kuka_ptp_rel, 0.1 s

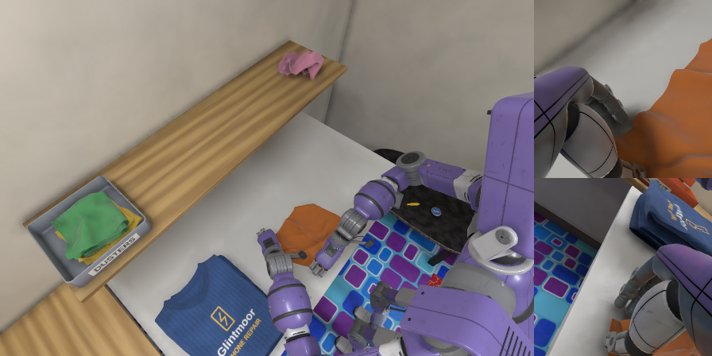R joints 75 27 -92 107 54 -40 -4, 338 93 797, 1 10 -99, 8 99 10, 28, tips 15 25 124, 21 68 126, 4 69 125, -12 69 122. L joints 53 43 -49 94 46 -41 18, 536 143 800, 6 -18 -98, -91 40 -13, 50, tips 15 -14 125, 21 -79 125, 4 -80 125, -12 -80 122. Torso joints 451. Base. Camera 305 451 1826, 36 -42 -83, -76 -65 0

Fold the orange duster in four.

R: GRIP(29.0)
L: PTP_REL {A1 0.16, A2 -0.26, A3 0.11, A4 -0.41, A5 -0.17, A6 0.07, A7 0.08}
L: GRIP(51.7)
